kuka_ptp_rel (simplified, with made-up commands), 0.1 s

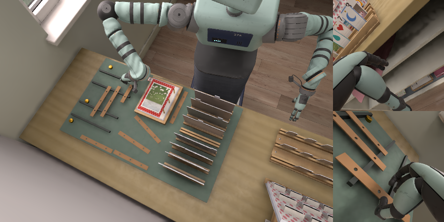R joints 78 102 -86 132 -153 116 -64, 364 -445 796, 0 0 -100, -18 -98 0, 16, tips 14 19 90, 14 60 91, 5 37 63. L joints -35 43 22 143 58 -66 35, 287 383 721, -1 0 -100, -100 0 1, 81, tips 13 10 103, 18 -89 104, 3 -90 105. Torso joints 141. Base. Camera 839 -5 1832, -34 -19 -92, -26 96 -10

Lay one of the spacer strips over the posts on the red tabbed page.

R: PTP_REL {A1 1.64, A2 -0.13, A3 -2.29, A4 -0.02, A5 0.07, A6 -0.82, A7 0.88}
L: PTP_REL {A1 -0.15, A2 0.11, A3 0.34, A4 0.25, A5 0.23, A6 -0.04, A7 0.13}
SET_torso({t1 -1.3})
